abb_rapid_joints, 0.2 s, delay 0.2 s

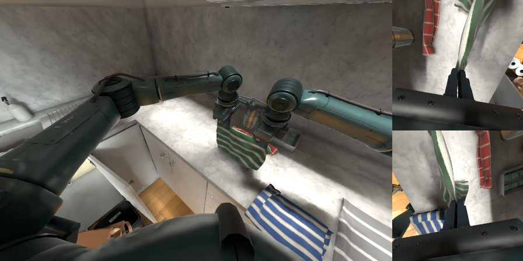R joints 82 36 -77 108 72 -102 9, 471 -150 1086, 21 -12 -97, 83 -51 24, 2. L joints 90 11 -88 75 81 -81 -56, 549 -19 1085, 21 -11 -97, -83 51 -24, 4. Torso joints 497. Base. Head 12 42. Camera 111 17 1432, 73 15 -67, 21 -98 0
T_ROB_R: MoveAbsJ [82.0,36.3,-77.3,107.5,72.3,-101.7,9.3], vmax, fine, tool0;
T_ROB_R: g_MoveTo 2.2;
T_ROB_L: MoveAbsJ [90.3,10.6,-87.7,75.2,81.3,-81.4,-56.1], vmax, fine, tool0;
T_ROB_L: g_MoveTo 4.4;
Set_torso [497.0];
Set_base [0.0,0.0,0.0];
Set_head [12.0,42.0];

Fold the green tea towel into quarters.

T_ROB_R: MoveAbsJ [80.2,35.5,-79.2,113.4,68.5,-101.9,15.6], vmax, fine, tool0;
T_ROB_R: g_MoveTo 3.5;
T_ROB_L: MoveAbsJ [88.5,16.0,-88.6,86.0,77.6,-78.7,-50.2], vmax, fine, tool0;
Set_head [12.1,42.0];
